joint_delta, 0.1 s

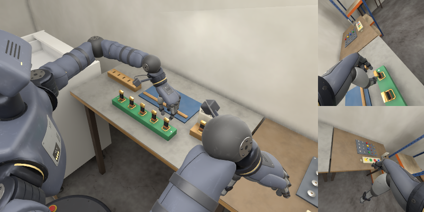R joints 119 54 -84 86 -95 89 -148, 579 -320 333, 0 0 -100, 100 0 0, 96, tips 15 -12 123, 21 106 124, 4 106 125, -13 107 122, -28 104 102. L joints 91 54 -85 107 93 -59 -1, 531 156 109, 0 0 -100, -59 80 1, 14, tips 15 -26 124, 15 -67 126, 6 -43 74, -10 -40 66, -22 -39 59. Torso joints 566. Base. Camera 313 -547 802, 19 73 -66, 97 -22 3

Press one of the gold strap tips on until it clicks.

L500500500500500500500492t500492499i501508498m500500499r500499499l500500499 B500500500
